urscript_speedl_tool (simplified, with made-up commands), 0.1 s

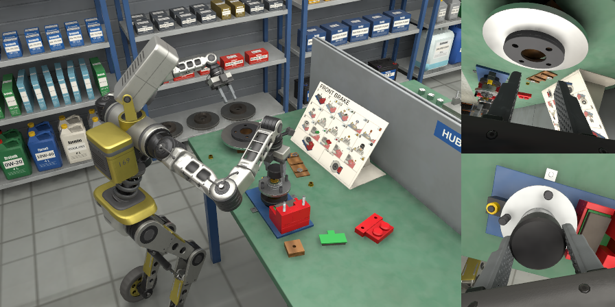R 118 981 1266, 9 99 11, 78 0 -63, 56. L -51 982 1827, 40 71 -58, 82 0 57, 40. Base. Camera 1149, -3 58 81, 100 5 0

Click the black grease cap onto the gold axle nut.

right: speedl(in_tool([-0.001, -0.007, -0.004, 0.00, 0.00, 0.00]), a=5)
right: rq_move(148)
left: speedl(in_tool([0.000, 0.000, 0.000, 0.00, 0.00, 0.00]), a=5)
left: rq_move(162)
set_base([0.000, 0.000, 0.00])
